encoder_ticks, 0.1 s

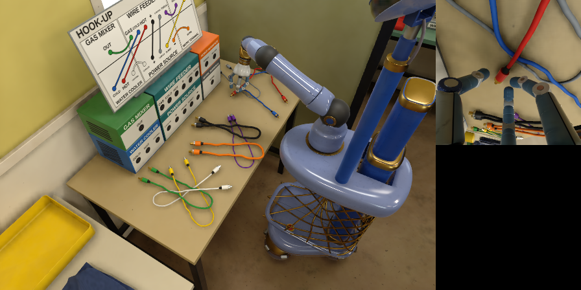R joints 0 63 -49 74 -118 -77 -47, 585 -181 836, 6 30 -95, -98 21 0, 29, tips 0 -44 147, 10 6 147, -10 6 147. Torso joints 500. Base. Camera -34 956 1911, 36 -53 -76, -85 -52 -4
2049,2763,1485,2890,705,1169,1516,29,0,-44,147,10,6,147,-10,6,147,500,0,0,2048

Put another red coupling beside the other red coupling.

2030,2777,1481,2907,707,1210,1520,29,0,-44,147,10,6,147,-10,6,147,500,0,0,2048
